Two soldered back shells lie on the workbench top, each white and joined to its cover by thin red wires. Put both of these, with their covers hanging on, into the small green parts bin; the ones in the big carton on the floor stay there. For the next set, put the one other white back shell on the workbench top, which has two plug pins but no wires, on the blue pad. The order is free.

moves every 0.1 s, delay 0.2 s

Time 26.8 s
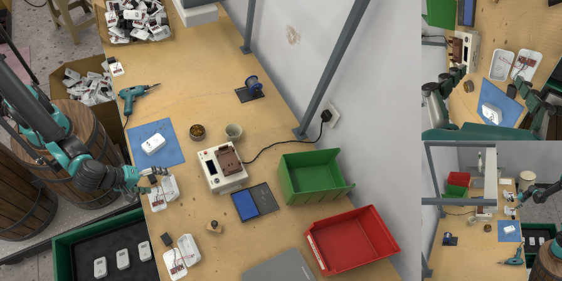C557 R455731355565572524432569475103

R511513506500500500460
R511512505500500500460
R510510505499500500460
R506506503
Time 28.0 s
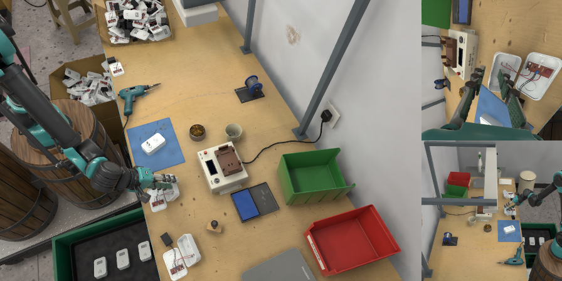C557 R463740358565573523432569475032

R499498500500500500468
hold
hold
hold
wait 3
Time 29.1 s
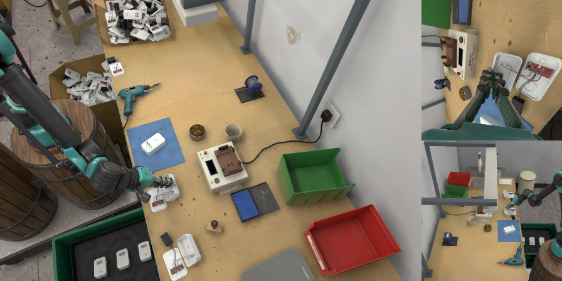C557 R463740358565573523432569475001

R499487501
R499476501501499500500
R499466500
R499459500
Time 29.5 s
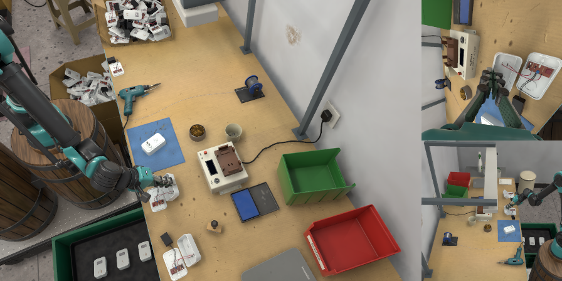C557 R463736358564573524432568475001

R499453500
R500451501
R501451501
R503451501
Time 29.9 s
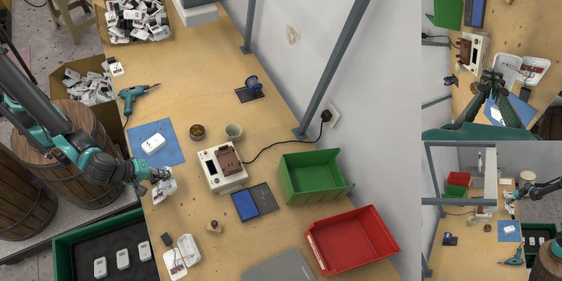C557 R463719358564573525431568475001

R505450500
R508451501
R511453501
R510459501
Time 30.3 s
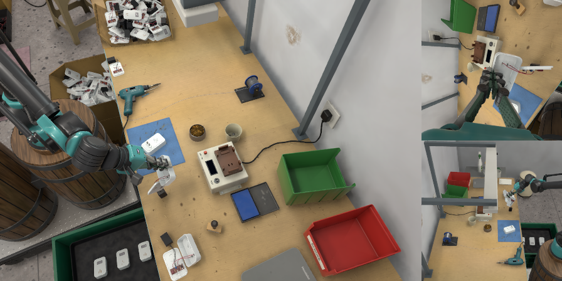C557 R464701358564573525431568475001

R508468501
R505479501
hold
hold
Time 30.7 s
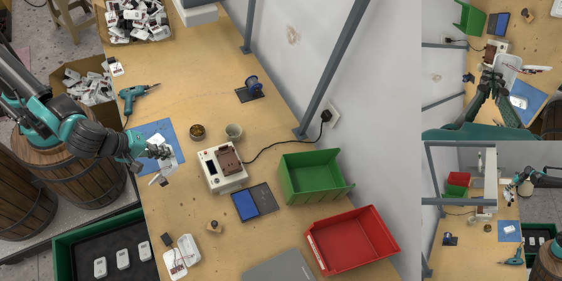C557 R468683359564573525432568475001

hold
hold
hold
hold
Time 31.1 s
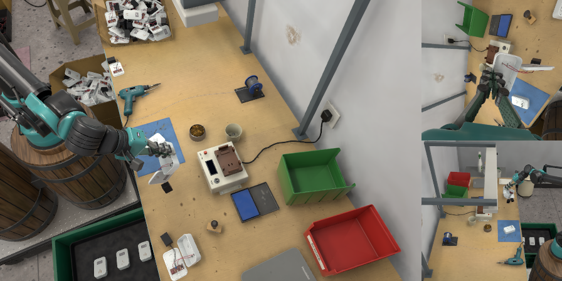C557 R469682359564572525432569475001

hold
hold
hold
hold
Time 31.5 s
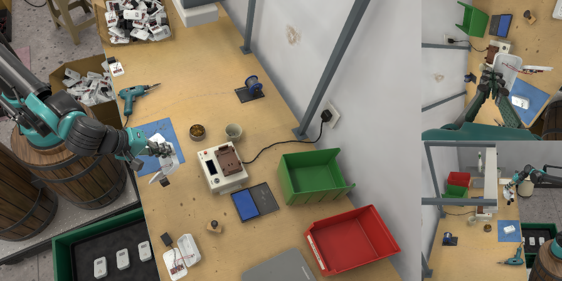C557 R469682359564573525432569475001

hold
hold
hold
hold
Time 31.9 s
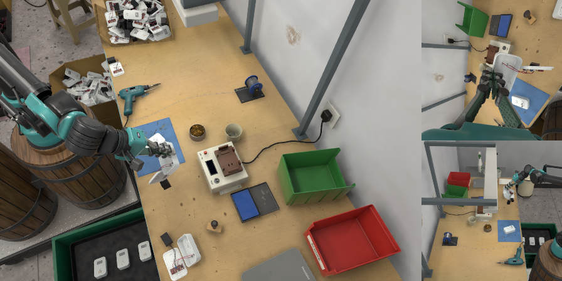C557 R469682358564573525432569475001

R506492501500501499500
R513485502500502498500
R522478503500503498500
R530474504500505497500
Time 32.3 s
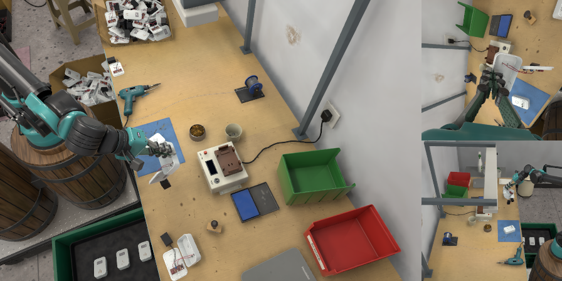C557 R471680359565572524432569476001

R540473505500506496500
R547474506500506495500
R552479507500506494500
R553484507500506494500
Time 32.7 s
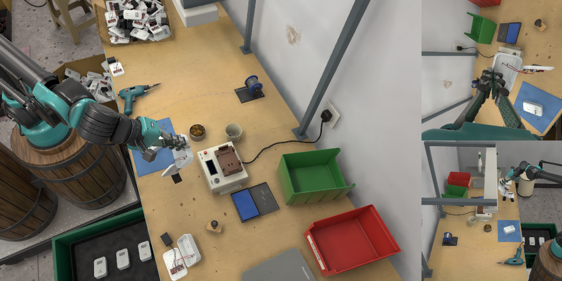C557 R485670360569570519433572480001

R554490507500506495500
R555494506500506495500
R556496506501506495500
R556496507501506495500
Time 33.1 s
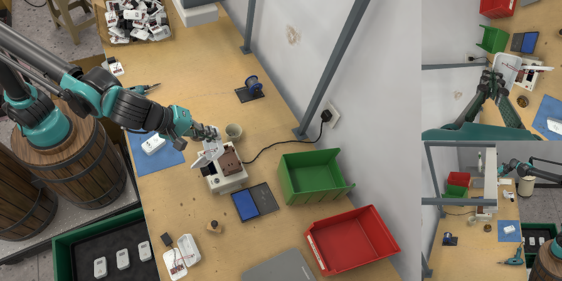C557 R509665363575565513436576486001

R556497507500506496500
R555497507500506496500
R555496507500506495500
R556496507500506495500
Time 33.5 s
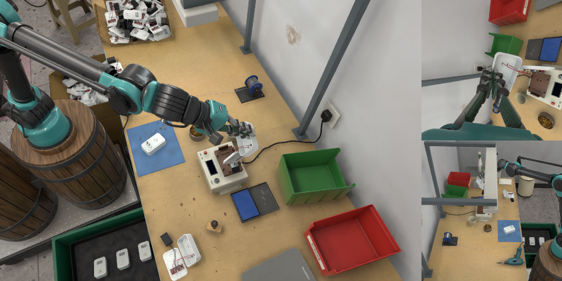C557 R530664365579561508439579491001

R556497506500506495500
R556497506500506495500
R555496507500506495500
R555496507500505495500
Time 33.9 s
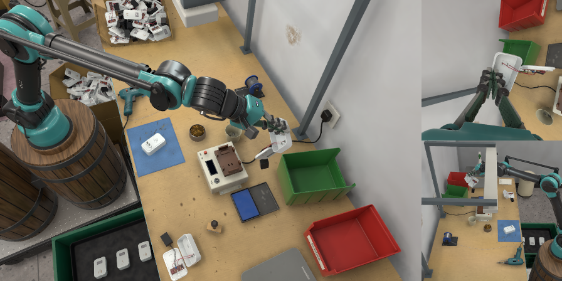C557 R554664367582557501443582496001

R555497507500505495500
R555500505500506496500
R549511506500505497500
R540523504500504498500
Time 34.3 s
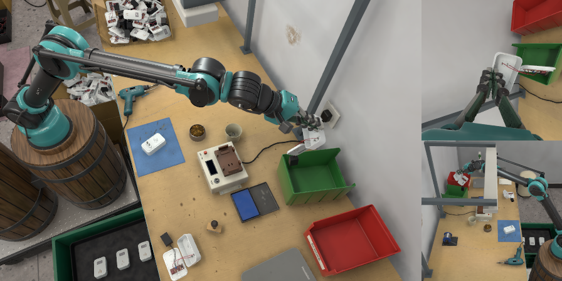C557 R578663370585552495448585501001

R525534502501503500500
R512541501501502502500
R504544500501501504500
R501545500501500505500
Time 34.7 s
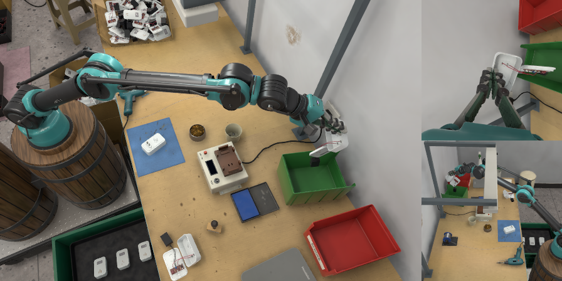C557 R597675371585552490449586505001

R502544499501500505500
R504541498501500504500
R509538496501500503500
R512534494500500502500
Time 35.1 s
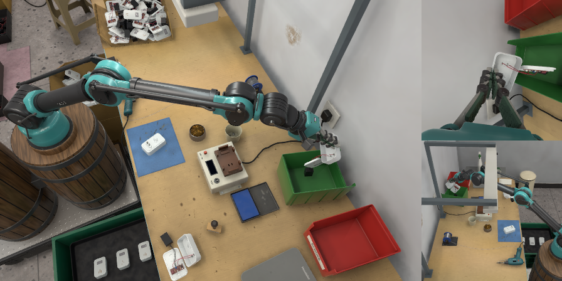C557 R598692371582556490445583506001

R510532495500500502500
R504532498501500502500
R501532500502499502500
R500532500502499502500
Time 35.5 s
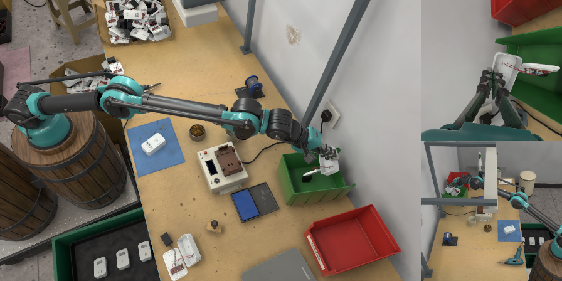C557 R603711369580559491441581507001

R500532500501500502500
R500530500501500502500
R500524501501500502500
R499518500
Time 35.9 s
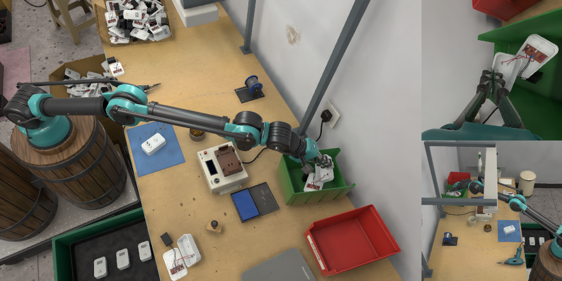C557 R603724369579561493439579508001

R499509501
hold
hold
hold
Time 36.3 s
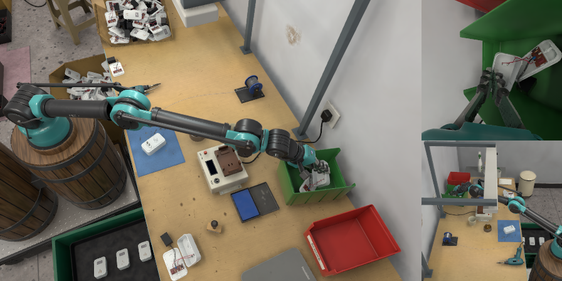C557 R604733369578563493438578509001

hold
hold
R498497500
hold
hold
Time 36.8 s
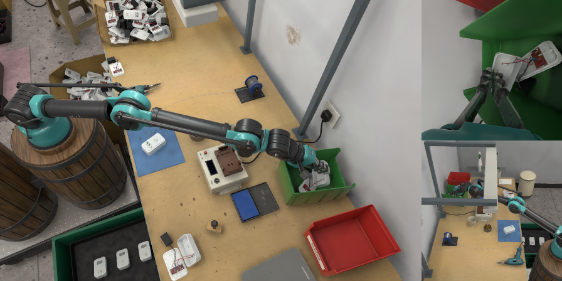C557 R604733369578563493438578509001

R499497501
hold
hold
hold
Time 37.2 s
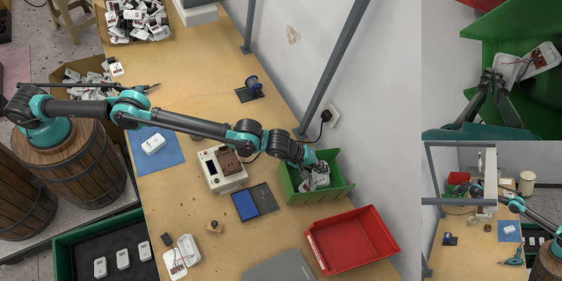C557 R604733369578563493438578509001

hold
R499497500500500500512
hold
hold
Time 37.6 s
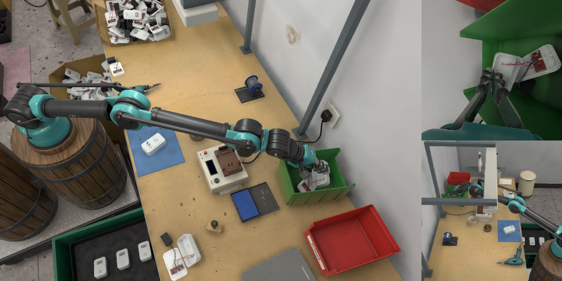C557 R604733369578563493438578509001

hold
hold
hold
R495495501
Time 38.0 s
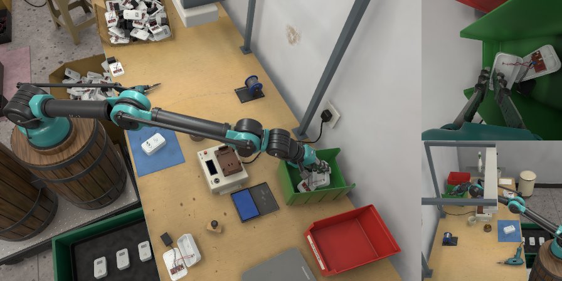C557 R604732369578563493438578509013

R488489502
R481479502
R479469502500500499500
R483461502499500498500
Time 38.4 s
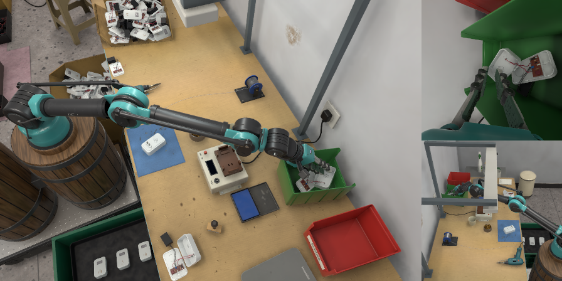C557 R602731369578563493438578509018

R490453502498500497500
R494448501498500496500
R493447498498500496500
R483457492498498497500
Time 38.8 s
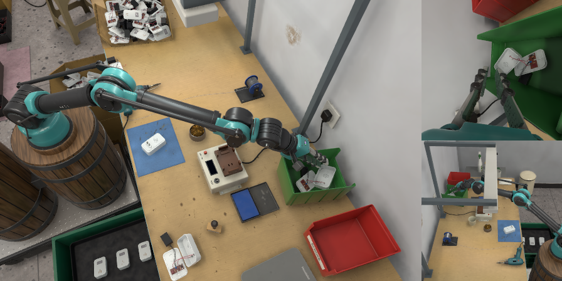C557 R595716370579560492440580508018

R468475483499496498500
R456491475499495500500
R451501472499495501500
R451506472500495502500
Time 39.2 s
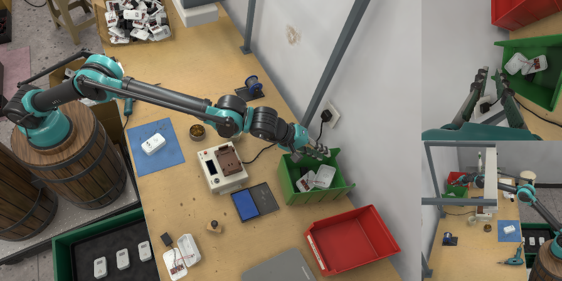C557 R588699366582557493443582504018

R451507471500494503500
R451507471500494503500
R450507471500494503500
R450507471499494503500
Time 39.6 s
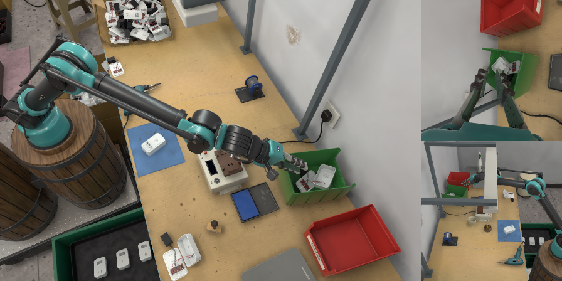C557 R568702354581559499441581499018

R451507471499494503500
R451507472500495503500
R451507471500495503500
R451507471500494503500
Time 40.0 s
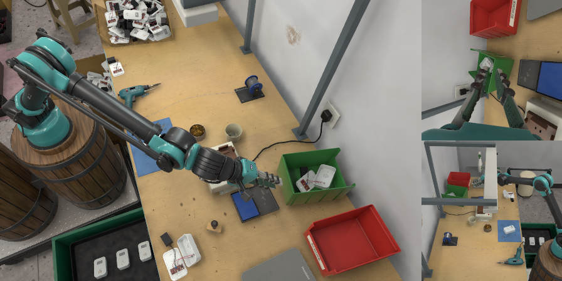C557 R547705342579561505439579493018

R451508471500494504500
R451508471500494504500
R451507471499494503500
R450507471499494503500
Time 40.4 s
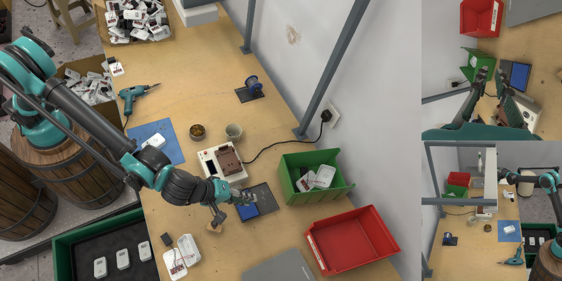C557 R524709328576564512437577488018

R450507471500494503500
R451508470500495503500
R451508470499495503500
R451508471499494503500
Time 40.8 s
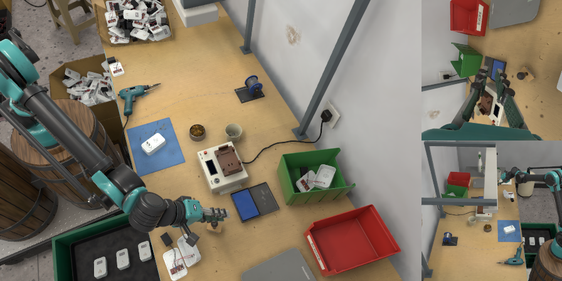C557 R503713316572567518436574482018

R451508471500494503500
R452510471500494503500
R454513473500493504500
R465517479499492504500
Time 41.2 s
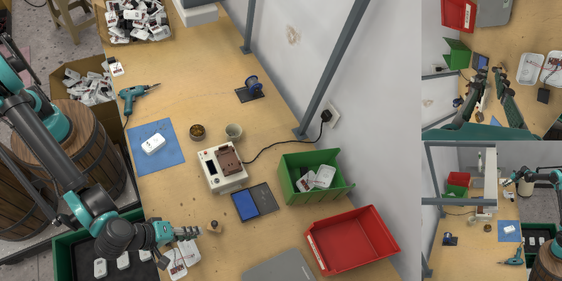C557 R485716305569569522435572477018

R483520488499492504500
R496518497500494503500
R501509500500497502500
hold
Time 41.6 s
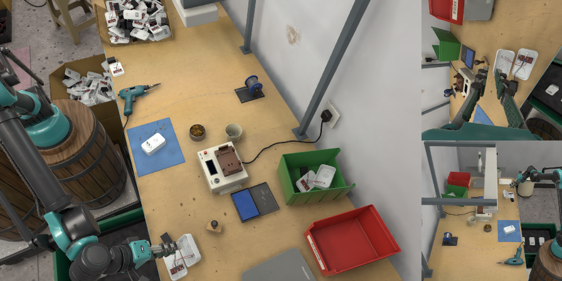C557 R471724297562572530435569469018

hold
R499499500
hold
hold
R500499501
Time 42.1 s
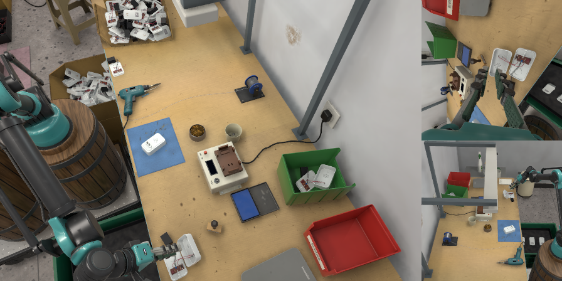C557 R471726297561573531434568468018

R500500501
hold
hold
R499498500
R500498500500500500514
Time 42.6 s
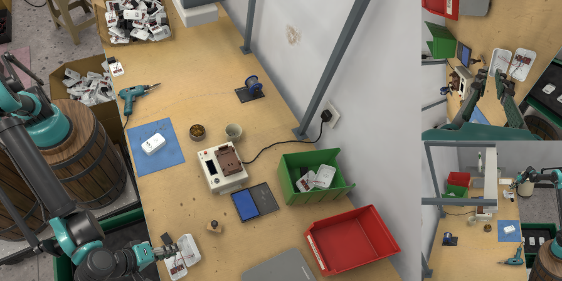C557 R472726297561573531434568468018

R504503503
R509509506
R514516508
R517519509499499500500
R516519509
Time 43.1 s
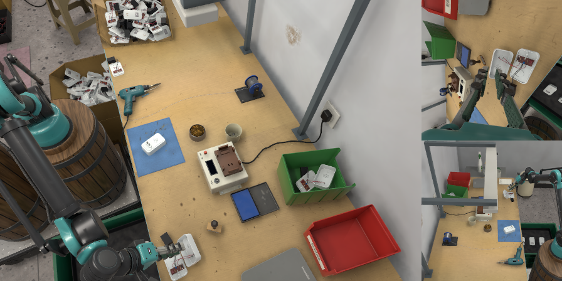C557 R474729298561573531434568468018

R513515508
R510512506
R508509505
R505504504
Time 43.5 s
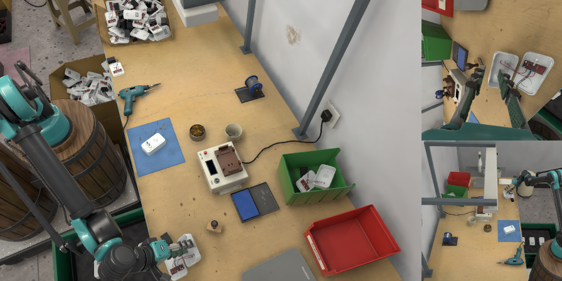C557 R482738302561573531435568467032

hold
hold
hold
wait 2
R499498500
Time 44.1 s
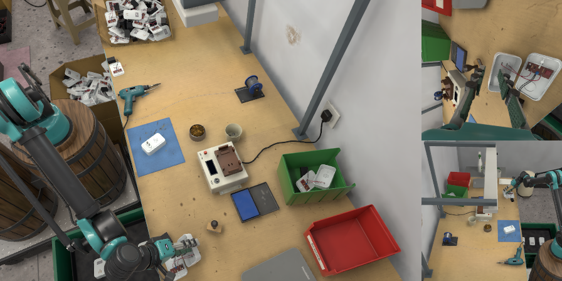C557 R483739302561573531435568467032

hold
hold
R499498500500500500468
hold
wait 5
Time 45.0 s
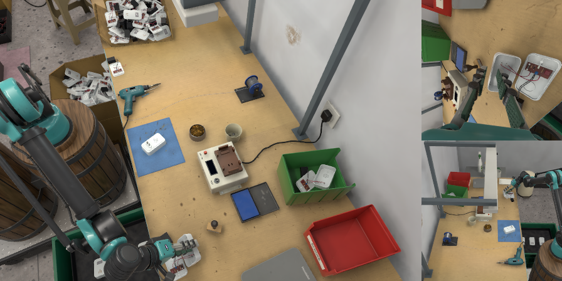C557 R483739302561573531435568467013

hold
hold
hold
R499498501
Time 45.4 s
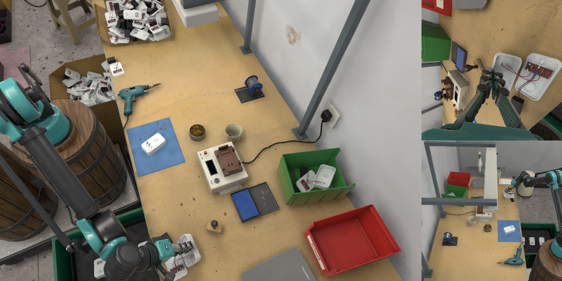C557 R483739302561573531435568467001

R499492501
R499483501
R499471501500500499500
R500462501
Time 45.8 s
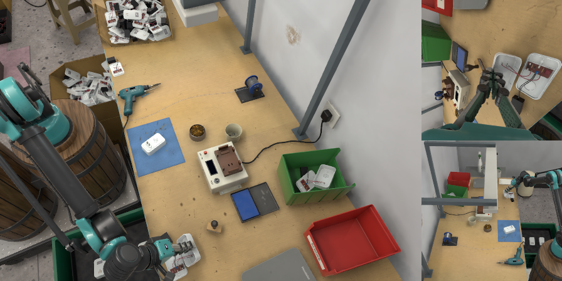C557 R483736302560574531434568467001

R500456500
R499452501
R500451501
R501451502
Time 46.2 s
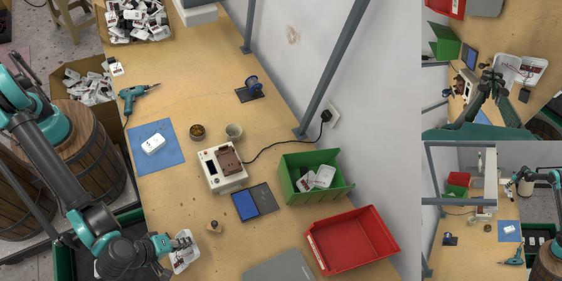C557 R483722302561573531435568467001

R503451503
R505451504
R508453505
R509455506
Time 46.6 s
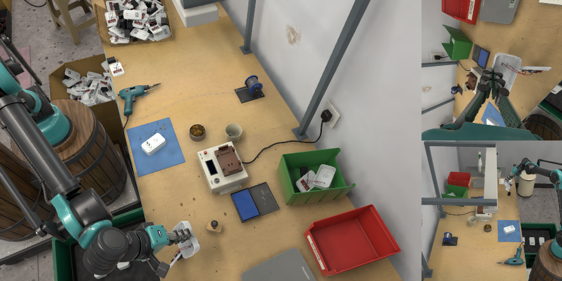C557 R484701303561573531435568467001

R508463506
R506472505
R503484503
hold
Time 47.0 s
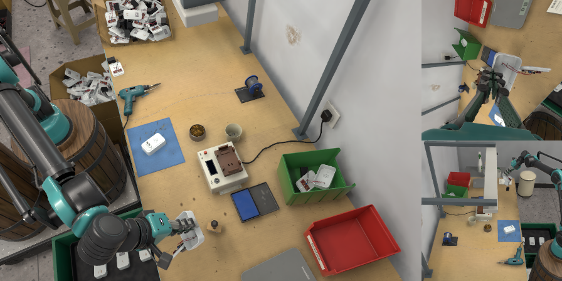C557 R488684305561573531435568467001

R499498500
hold
hold
hold
